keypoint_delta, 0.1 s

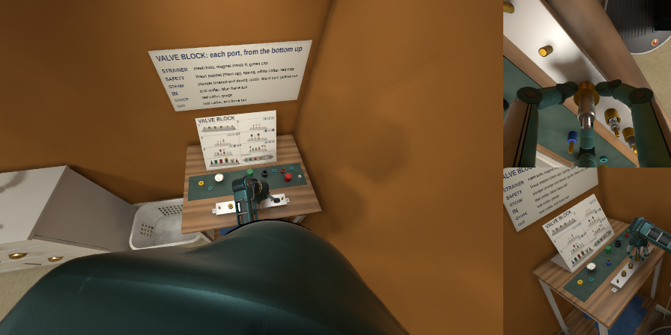R 28 787 313, -1 100 0, -87 -1 -49, 28, tips 0 -23 152, 19 11 151, -19 11 151. Base. Head 20 57. Camera 844, 0 84 54, 100 0 0

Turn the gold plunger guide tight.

R499499501493500478511501523t500505499i494497498m506496498 B500500500
